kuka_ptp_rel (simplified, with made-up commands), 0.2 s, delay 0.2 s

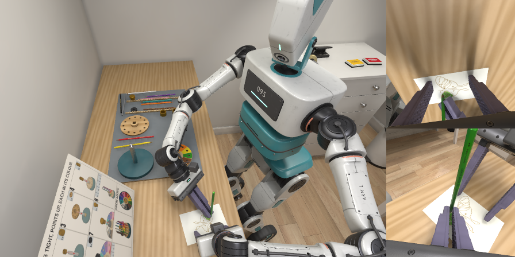R joints 65 -4 -71 56 -81 74 111, 424 197 864, -35 61 -71, 87 50 0, 7. L joints 64 63 -71 93 107 -76 107, 449 256 857, -6 -50 -86, 99 -12 0, 76. Torso joints 343. Base. Camera 622 487 1640, -29 -64 -71, -92 39 2

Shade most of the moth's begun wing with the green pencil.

R: PTP_REL {A1 0.22, A2 -0.39, A3 0.14, A4 -1.15, A5 0.18, A6 0.26, A7 -0.70}
R: GRIP(0.0)
